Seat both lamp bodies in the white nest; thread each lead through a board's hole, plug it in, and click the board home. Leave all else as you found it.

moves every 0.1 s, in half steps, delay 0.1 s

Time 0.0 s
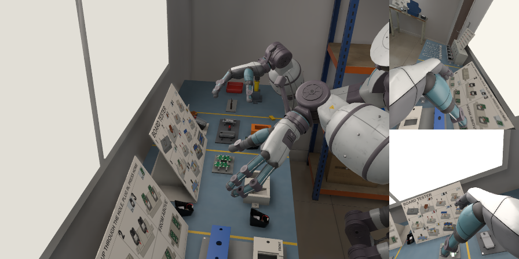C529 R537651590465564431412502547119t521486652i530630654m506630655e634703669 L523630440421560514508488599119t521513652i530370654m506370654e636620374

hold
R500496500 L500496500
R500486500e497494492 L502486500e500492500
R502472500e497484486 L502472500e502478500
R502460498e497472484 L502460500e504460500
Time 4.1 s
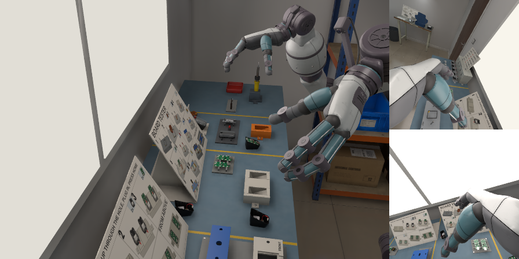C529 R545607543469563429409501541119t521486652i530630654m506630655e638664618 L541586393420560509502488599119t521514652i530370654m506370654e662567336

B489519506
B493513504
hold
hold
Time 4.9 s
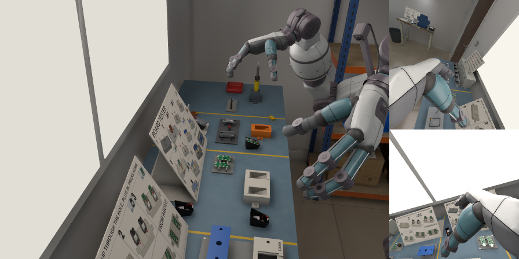C529 R546607536470563429408502540119t521486652i530630654m506630655e639664611 L544586385420560507500488599119t521514652i530370654m506370654e666566330

hold
hold
hold
hold
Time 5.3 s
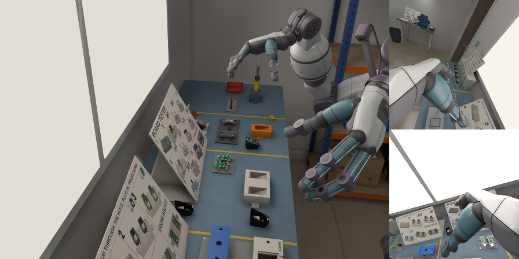C529 R546607535470563429408501540119t521486652i530630654m506630655e639664611 L544586385420560508500488599119t521514652i530370654m506370654e666566329

hold
E495501
E475503
E448506
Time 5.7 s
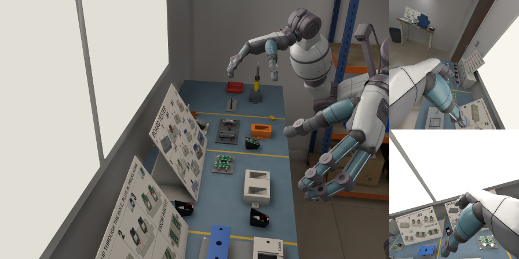C529 R546607535470563429408501540119t521486652i530630654m506630655e639664611 L544586385420560508500488599119t521514652i530370654m506370654e666566329

E428508
E430508
E452505
hold
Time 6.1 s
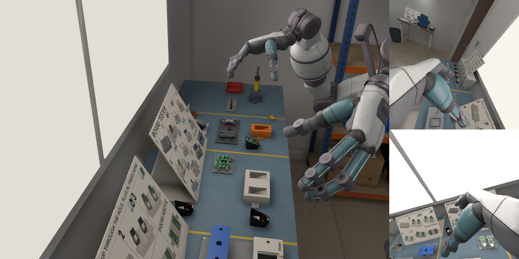C529 R546607535470563429408501540119t521486652i530630654m506630655e639664611 L544586385420560508500488599119t521514652i530370654m506370654e666566329

hold
hold
hold
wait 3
R500504500502498500500
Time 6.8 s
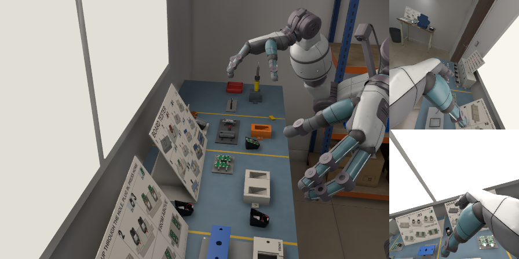C529 R546607535470563429408501540119t521486652i530630654m506630655e639664611 L544586385420560508500488599119t521514652i530370654m506370654e666566329

R500512502507496503500
R501522504513492504500
R503534504521488507500
R503544508528486508500
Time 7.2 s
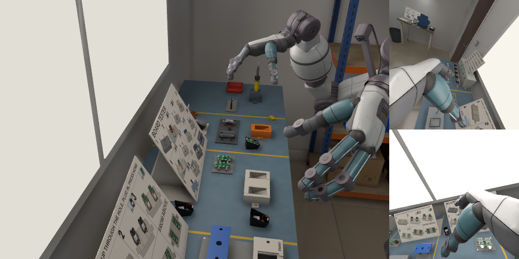C529 R546612536472569433406495534119t521486652i530630654m506630655e641664613 L544586385420560508500488599119t521514652i530370654m506370654e666566329

R504556512534482509500
R507564515538476510500e538490546
R509574519542472511500e545488551
R512584524546470511500e549488553
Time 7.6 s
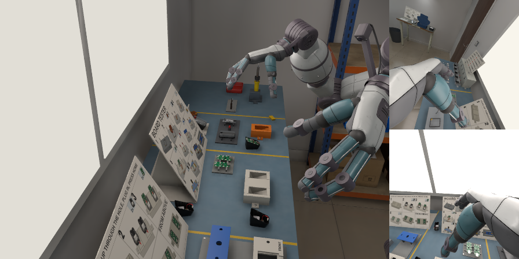C529 R548625540476584450403482515119t521486652i530630654m506630655e648662622 L544586385420560508500488599119t521514652i530370654m506370654e666566329

R515592530548468510500e551488554
R516596536550466510500e556484556
R519598541550464510500e557480553
R524598545550462510500e559478553
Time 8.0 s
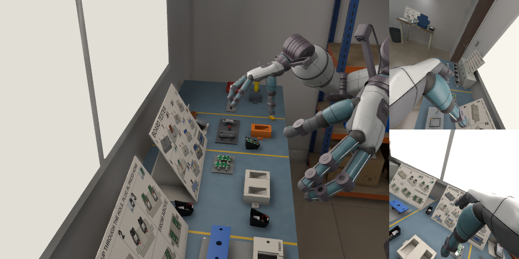C529 R551646548478595478405474483119t521486652i530630654m506630655e660659633 L544586385420560508500488599119t521514652i530370654m506370654e666566329

R528600548548462508500e561476551
R528594550546462507500e558474547
R529588552543462505500e556472544
R531584552539464504500e551472540
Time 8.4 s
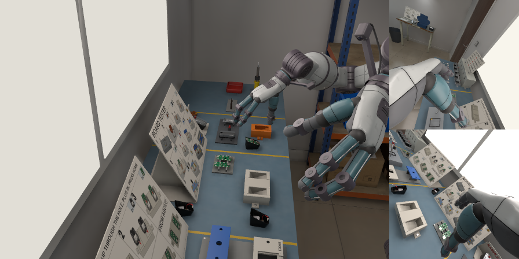C529 R557666559476597505416481450119t521486652i530630654m506630655e672654643 L544586385420560508500488599119t521514652i530370654m506370654e666567329

R530574548535468504500e548472535
R529564544531472503500
R527554538527474502500
R524546533522478500500
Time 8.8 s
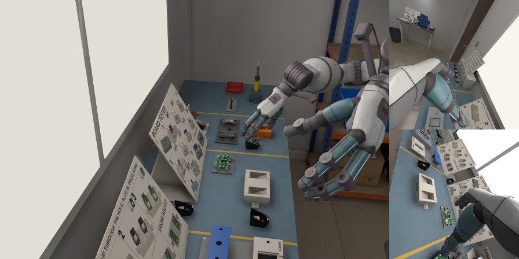C529 R563680570470593522429493430119t521486652i530630654m506630655e681649649 L544586385420560508500488599119t521514652i530370654m506370654e666566329

R518534525516484501500
R511522518510490500500
R506512509506494499500
R503504504
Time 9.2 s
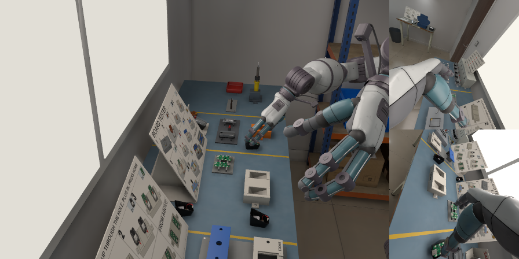C529 R566685574467591527436500423119t521486652i530630654m506630655e685647651 L544586385420560508500488599119t521514652i530370654m506370654e666566329

hold
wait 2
Ri499500500m500497500
Ri497500500m500476497
Ri494500500m501442479
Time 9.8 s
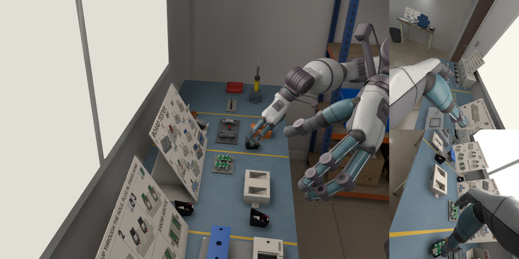C529 R566685574468591527436500423119t521486652i529630654m506622654e685647651 L544586385420560508500488599119t521514652i530370654m506370654e666566329

Ri493500499m502434450
Rm502456446
Rm502484464
hold
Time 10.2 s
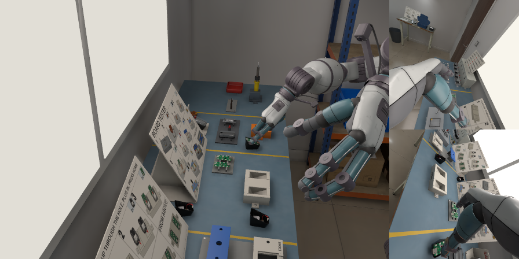C529 R566685574468591527436500423084t521486652i522626654m508555597e685647651 L544586385420560508500488599119t521514652i530370654m506370654e666566329

Rm500499496
hold
Rm500500499
L500504500500502498500
L500508500499504496500
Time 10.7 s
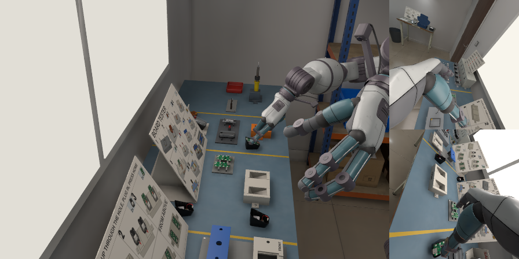C529 R566685574468591527436500423083t521486652i522626654m508554593e685647651 L544586385421560508501488599119t521514652i530370654m506370654e666567329

L500512500497506494500
L500518500497508492500
L502522502494510489500
L502528502494512487500
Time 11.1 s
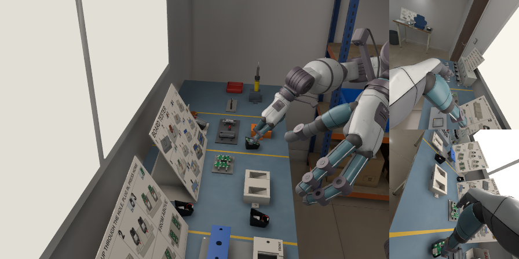C529 R566685574468591527436500423083t521486652i522626654m508554593e685647651 L544590385425565510506490599119t521514652i530370654m506370654e667569329

L503532504493514485500
L503538506493516483500
L503540506493520481500
L505544507491524481500
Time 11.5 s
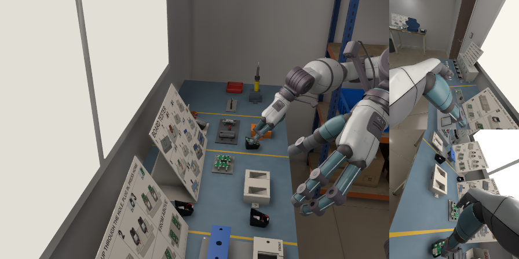C529 R566685574468591527436500423083t521486652i522626654m508554593e685647651 L545598386435574515516495598119t521514652i530370654m506370654e667573328

L506548509491526479500
L506550513491528479500e503532493
L509552515490532477500e505534493
L509556519490534477500e501540494
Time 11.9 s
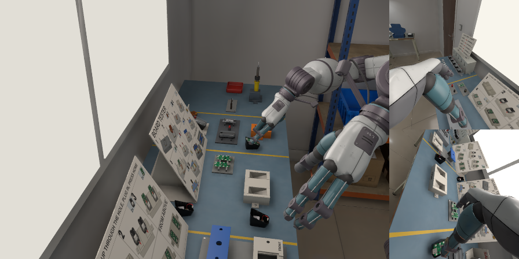C529 R566685574468591527436500423083t521486652i522626654m508554593e685647651 L547609389451585521536498593119t521514652i530370654m506370654e667580326

L511558520488536478500e499544494
L512562522488540478500e497546496
L512560526488544478500
L513560528489546480500
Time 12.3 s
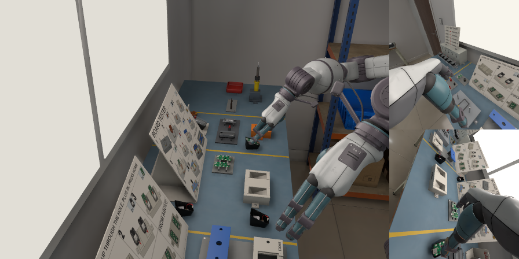C529 R566685574468591527436500423083t521486652i522626654m508554593e685646651 L551622394472593524561498579119t521514652i530370654m506370654e667589325

L515562532489548480500
Re500500502 L516562536489550482500e492556501
L515558540489554484500e492560501
L515558544491556485500e488564504
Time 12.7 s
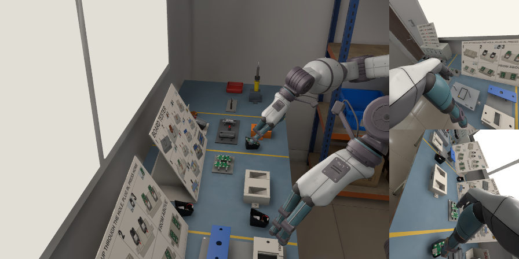C529 R566685574468591527436500423083t521486652i522626654m508554593e685646651 L555635401494598521585494553119t521514652i530370654m506370654e665600325

L515554544490556487500
L516554546490558489500
L514552548491560493500
L514550550491560495500
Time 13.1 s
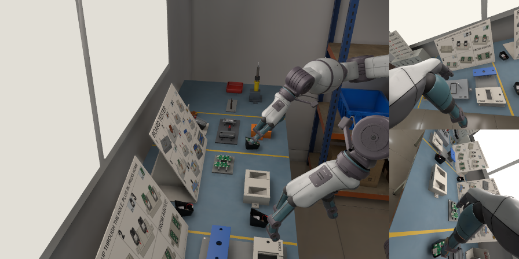C529 R566685574468591527436500423083t521486652i522626654m508554593e685646651 L559647410509599512599490514119t521514652i530370654m506370654e662611327

L515548552491562497500
L513544553492562499500
L511542553492562503500
L511538555495560505500e480538515
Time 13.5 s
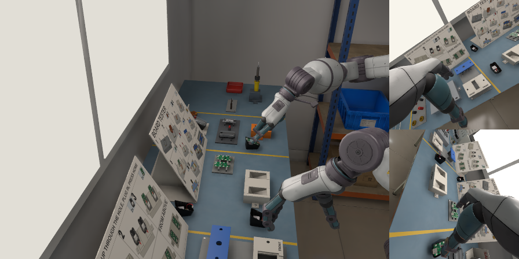C529 R566685574468591527436500423083t521486652i522626654m508554593e685646651 L562656421512599500595489470119t521514652i530370654m506370654e658623331

L511536557495560507500e479538518
R500500500 L508532560495560509500e477538518
L506530560496558511500
L505526558496556513500
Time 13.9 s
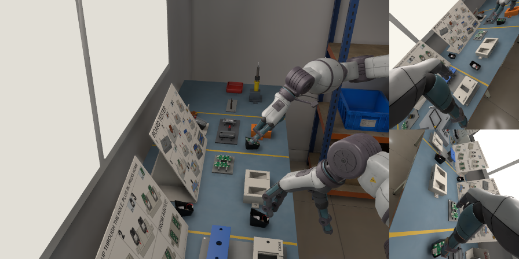C529 R566685574468591527436500423083t521486652i522626654m508554593e685646651 L564663433504600492574492433119t521514652i530370654m506370654e653631335

L505524558498554514500e479534520
L505522558499552516500e479528520
L503518558499550516500e477528520
L503516558501548518500e477528522
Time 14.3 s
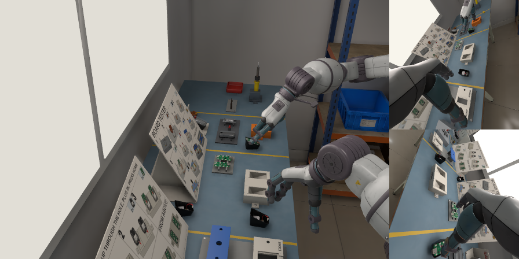C529 R566685574468591527436500423083t521486652i522626654m508554593e685646651 L564668445489599491543497410119t521514652i530370654m506370654e648638339

L503514556501544518500e479526522
L503510554501542518500e477526522
L502508550501540518500e477522522
L502508548501536516500e479520520
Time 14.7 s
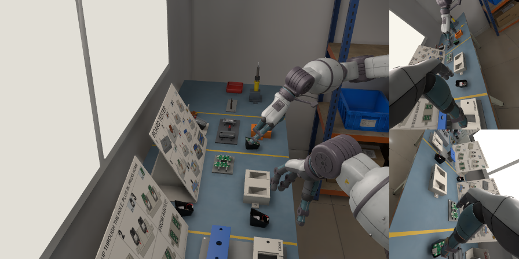C529 R566685574468591527436500423083t521486652i522626654m508554593e685647651 L564670457474596497513500401119t521514652i530370654m506370654e643643344

L503504546503532516500e481516519
L503504544503530516500e483516519
L503504540502528514500e484514517
L502502534502524512500e486512514
